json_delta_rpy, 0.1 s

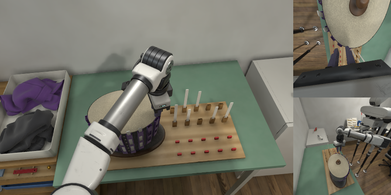R 663 164 269, 5 3 -100, 97 22 6, 22. Base. Camera 258 189 868, 61 0 -79, -7 -100 -6

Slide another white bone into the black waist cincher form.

{"arm": {"position": {"x": 15.7, "y": -17.9, "z": -3.6}, "rotation": {"roll": -0.2, "pitch": 0.7, "yaw": -2.4}}}
